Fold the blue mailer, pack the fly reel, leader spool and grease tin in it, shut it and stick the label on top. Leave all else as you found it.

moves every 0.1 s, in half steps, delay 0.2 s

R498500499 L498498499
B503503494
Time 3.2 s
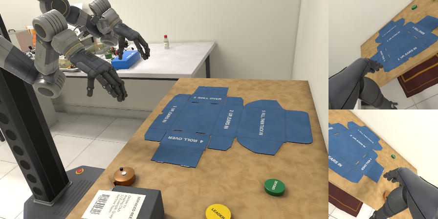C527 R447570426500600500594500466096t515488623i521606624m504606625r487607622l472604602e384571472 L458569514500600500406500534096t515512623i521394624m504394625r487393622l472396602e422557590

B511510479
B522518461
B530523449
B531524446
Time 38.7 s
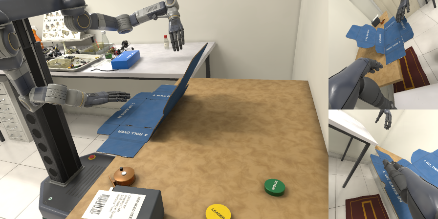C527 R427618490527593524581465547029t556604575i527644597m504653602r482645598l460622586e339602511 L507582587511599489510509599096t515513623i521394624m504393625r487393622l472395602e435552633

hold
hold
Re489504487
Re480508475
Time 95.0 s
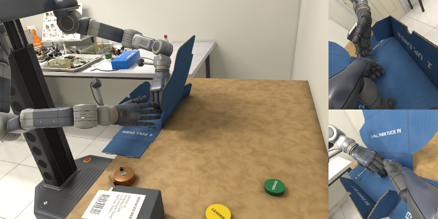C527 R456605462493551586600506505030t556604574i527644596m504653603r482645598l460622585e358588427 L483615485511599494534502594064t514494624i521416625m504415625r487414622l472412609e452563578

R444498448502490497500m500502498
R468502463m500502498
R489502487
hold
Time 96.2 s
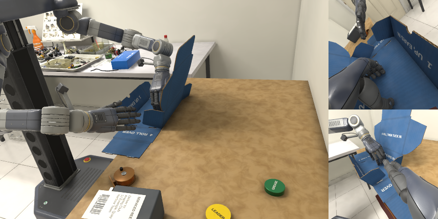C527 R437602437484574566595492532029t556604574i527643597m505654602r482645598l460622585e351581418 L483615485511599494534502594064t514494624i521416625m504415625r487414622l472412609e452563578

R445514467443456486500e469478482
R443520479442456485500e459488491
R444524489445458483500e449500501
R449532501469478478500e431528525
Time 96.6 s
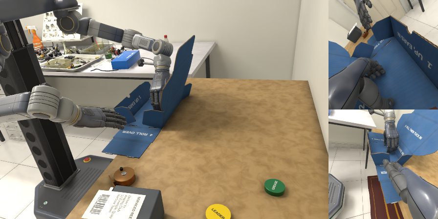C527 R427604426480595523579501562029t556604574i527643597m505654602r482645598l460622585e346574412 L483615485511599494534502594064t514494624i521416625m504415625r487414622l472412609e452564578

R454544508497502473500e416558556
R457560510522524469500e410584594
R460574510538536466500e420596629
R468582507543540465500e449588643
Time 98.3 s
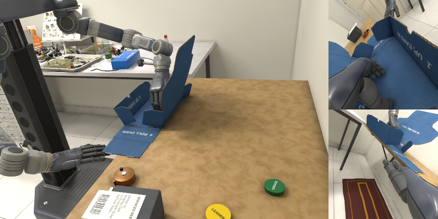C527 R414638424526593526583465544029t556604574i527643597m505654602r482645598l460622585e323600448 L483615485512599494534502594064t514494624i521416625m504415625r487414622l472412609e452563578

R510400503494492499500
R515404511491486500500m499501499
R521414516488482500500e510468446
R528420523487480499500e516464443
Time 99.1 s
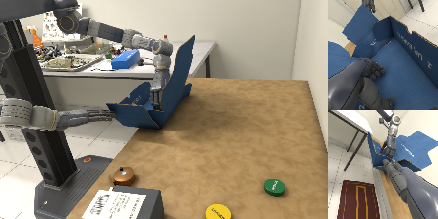C527 R425604429522596518573472563029t556604574i527643597m503652604r482645598l460622585e328587426 L483615485511599494534502594064t514494624i521416625m504415625r487414622l472412609e452563578

R528482548494492499500
R518494533m501502497
R508500518
R503502506m501501498
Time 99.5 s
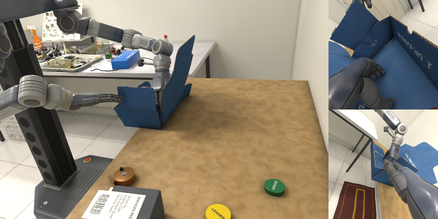C527 R432598439522597514566475570029t556604574i527643597m504653602r482645598l460622585e335584421 L483615485511599494534502594064t514494624i521416625m504415625r487414622l472412609e452563578

R499512497m502500500
R498522492m502501499e491504504
R497528485m501501499e490504506
R494528478e490504506
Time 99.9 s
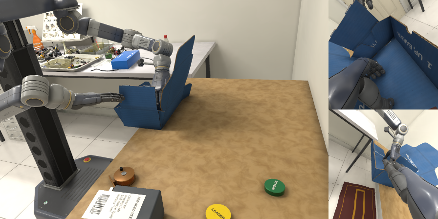C527 R432599440522596514566474570030t556604574i527643597m505654600r482645598l460622585e336585421 L483615485511599494534502594064t514494624i521416625m504415625r487414622l472412609e452563578

R487522465m500500501
R481514452
R472506440m500499502
R464502434
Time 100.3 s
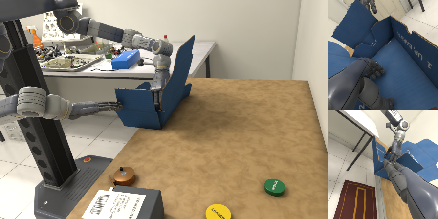C527 R429604434522596514566474570030t556604574i527643597m505655600r482645598l460622585e333585422 L483615485511599494534502594064t514494624i521416625m504415625r487414622l472412609e452563578

R461500430m500500499e481484489
R465500432m499499500e483480486
R472496443e489482487
R482494458e495486488
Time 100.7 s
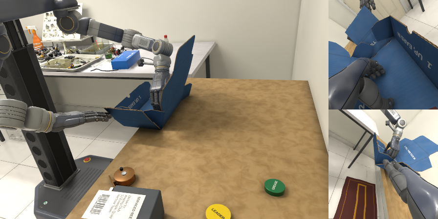C527 R422605421522596514566474570029t556604574i527643597m505654602r482645598l460622585e329584422 L483615485511599494534502594064t514494624i521416625m504415625r487414622l472412609e452563578

R492498477
R499500493
hold
R502500501
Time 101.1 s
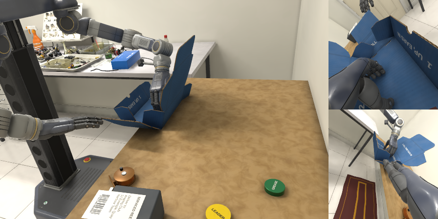C527 R418604412522596514566474570029t556604574i527643597m504653602r482645598l460622585e328581419 L483615485511599494534502594064t514494624i521416625m504415625r487414622l472412609e452564578

R500492500 L502524505
R495456493 L502490505
R489418487 L501450507499500502500e507478511
R492414493497498501500 L493418512500492504500t500500501i500499500e513460521
R500428509497494501500 L483410527505484507500
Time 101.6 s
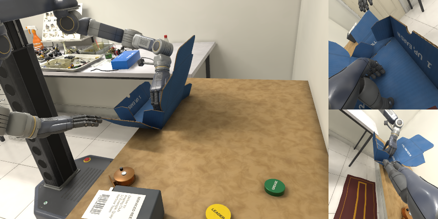C527 R417600411522596514567474570029t556604574i527643597m504653602r482645598l460622585e328579418 L483614485511599495534501594062t515492624i521415625m504415625r487414622l472412609e452563578

R527444534495490502500 L470414552508478509500
R558456556492488502500e552464470 L459418576509476512500
R586466579491486504500e572462470 L448428597511476513500
R603472595489486503500e594462475 L441438609511474513500e475468596
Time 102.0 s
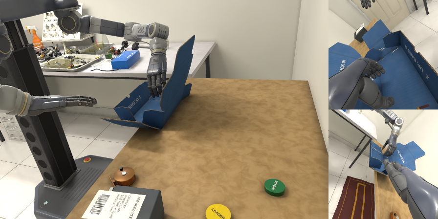C527 R419584412521597513564477573029t556604574i527643597m504653602r482645598l460622585e331572412 L480596491507600499524500597063t515492625i521415625m504415625r487414622l472412609e454555585

R606480601489486503500e606464487 L436454613511474513500e464476597
R602488599489486503500e612464497 L437472611513474514500e454486589
R594500590490486501500e606468507 L439488603514472515500e452490581
R586510579490486501500e600474518 L443498597516468516500e448492572
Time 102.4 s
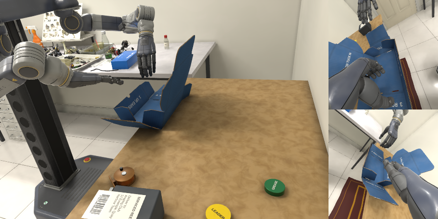C527 R440578430516598507556485581029t556604574i527643597m504653602r482645598l460622585e350563407 L468583513497600507505494600063t515492625i521414625m504415625r487414622l472412609e448549606

R579520572492486502500e594478528 L445504593516466516500e445494568
R575528570492488502500e589482534 L446508591516468516500e439496564
R571534565490488501500 L448512588514470515500e434496559
R562534558493488501500 L453514579513474514500
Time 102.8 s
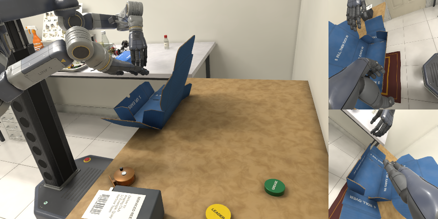C527 R459580448513599502547492588029t556604574i527643597m504653602r482645598l460622585e372556410 L455581535484598515483482597063t515492625i521414625m504415625r487414622l472412609e436547623

R536520534496494500500 L471508548508484509500
R510506510 L489502515
hold
hold
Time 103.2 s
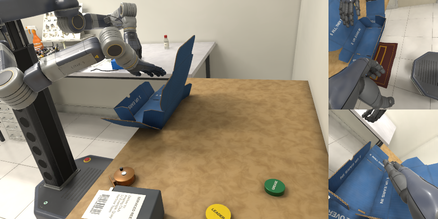C527 R472586460511599498541498591029t556604574i527643597m504653602r482645598l460622585e387554417 L445584551472594519468472590063t515492625i521414625m504415625r487414622l472412609e423547634

hold
hold
R496498500
L497498498
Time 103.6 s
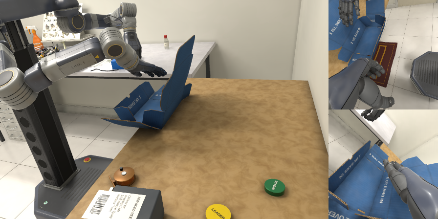C527 R472586460512599497541497591029t556604574i527643597m504653602r482645598l460622585e386554417 L445584551472594520468471590063t515492625i521414625m504415625r487414622l472412609e423547634

hold
hold
hold
hold
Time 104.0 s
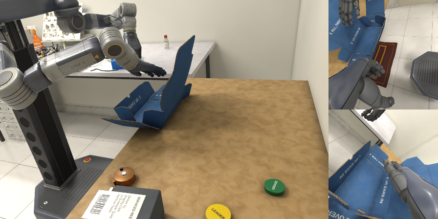C527 R472586460512599497541497591029t556604574i527643597m504653602r482645598l460622585e386554417 L445584551472594520468471590063t515492625i521414625m504415625r487414622l472412609e423547634

Rt510492504i499496505m500498503
Rt523468520i497486514m500487512r501494506l500499501 L498500499
Rt514438538i495472523m500477518r503486513l503496505
Rt480415545i495471520m500463518r504473519l507489512
Rt442415530m500469511r503476515l510485515
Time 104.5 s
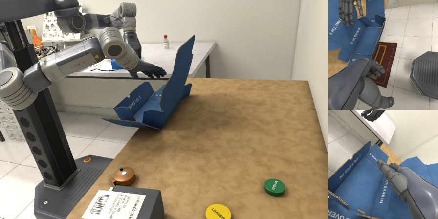C527 R472586460512599497541497591038t573586585i525634607m504645610r483641601l461622586e386554417 L445584551472594520468471590063t515492625i521414625m504415625r487414622l472412609e424547634

Rt447443511i499488505m500479505r502481509
Rt471472499i500494502m500491501r501487505l504495504
Rt492489497i500497501m500496501l501499501
Rt494496499l502497502
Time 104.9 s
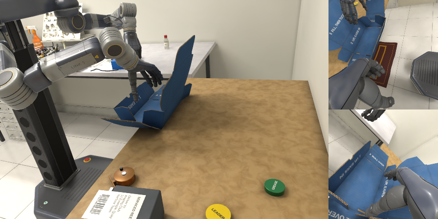C527 R472586460512599497541497591096t523494625i521607623m504609625r487613619l470607600e386554417 L445584551472594520468471590063t515492625i521414625m504415625r487414622l472412609e424547634

Rl501498502
Rl501499501 Lt510494501i500493499m500497501
Lt538475496i501480497m500486501r500492500l499498499
Lt554451481i504458485m500457495r498473497l497491497
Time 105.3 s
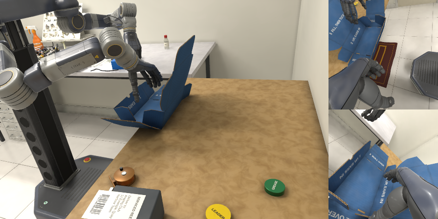C527 R472586460512599497541497591096t516488623i521606624m504606625r487607622l472605602e386554417 L445584551472594520468471590063t515492625i521414625m504415625r487414622l472412609e424547634

Lt543433463i505456478m500448487r497459490l492477488
Lt507429454i504471482m501452478r496457481l490472482
Lt483449466i502487489m501478486r497472483l492476480
Lt483475484i501492492m500491491r498487489
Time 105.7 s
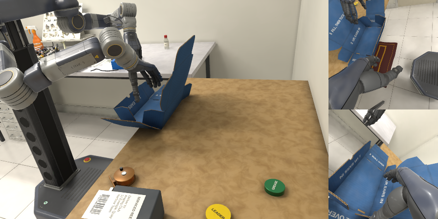C527 R472586460512599497541497591096t515488623i521606624m504606625r487607622l472605602e386554417 L445584551472594520468471590052t575434600i525368608m504366618r485379616l467396602e424547634

Lt491492494i501494493m500496495r499492492l498495494
Lt497498499m500495495l499498498
hold
hold
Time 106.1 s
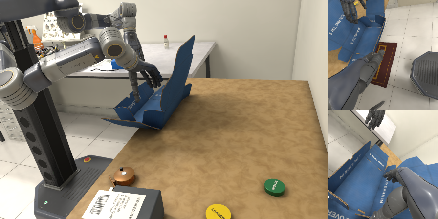C527 R472586460512599497541497591096t515488623i521606624m504606625r487607622l472605602e386554417 L445584551472594520468471590029t557397574i527358598m504349604r482357600l460378586e424547634

hold
hold
Lm500500499
hold
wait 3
